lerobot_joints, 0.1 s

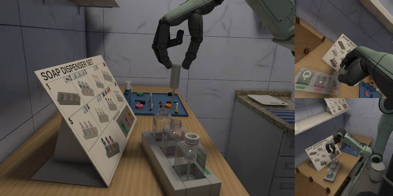R joints -38 -4 131 -10 -90 13, 428 253 284, 1 0 -100, 93 38 1, 24, tips 19 34 149, 31 77 150, 9 77 150, -14 50 73. Torso joints 834. Base. Camera 295 766 341, 36 -89 -28, -92 -39 4
{"j1.pos": -38.4, "j2.pos": -4.1, "j3.pos": 130.7, "j4.pos": -10.1, "j5.pos": -90.4, "j6.pos": 12.7, "grip.pos": 21, "thumb_x.pos": 19.0, "thumb_y.pos": 33.7, "thumb_z.pos": 148.9, "index_x.pos": 30.9, "index_y.pos": 76.9, "index_z.pos": 149.7, "middle_x.pos": 8.7, "middle_y.pos": 77.5, "middle_z.pos": 149.9, "ring_x.pos": -13.6, "ring_y.pos": 49.6, "ring_z.pos": 73.0, "t1.pos": 834.2, "forward.pos": 0.0, "left.pos": 0.0, "turn_left.pos": 0.0}

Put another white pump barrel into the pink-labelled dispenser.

{"j1.pos": -41.5, "j2.pos": -5.0, "j3.pos": 129.3, "j4.pos": -10.9, "j5.pos": -88.7, "j6.pos": 15.0, "grip.pos": 8, "thumb_x.pos": 18.8, "thumb_y.pos": 40.2, "thumb_z.pos": 147.5, "index_x.pos": 31.0, "index_y.pos": 74.7, "index_z.pos": 149.4, "middle_x.pos": 8.7, "middle_y.pos": 74.5, "middle_z.pos": 149.0, "ring_x.pos": -13.6, "ring_y.pos": 49.6, "ring_z.pos": 72.9, "t1.pos": 834.2, "forward.pos": 0.1, "left.pos": 0.0, "turn_left.pos": 0.0}
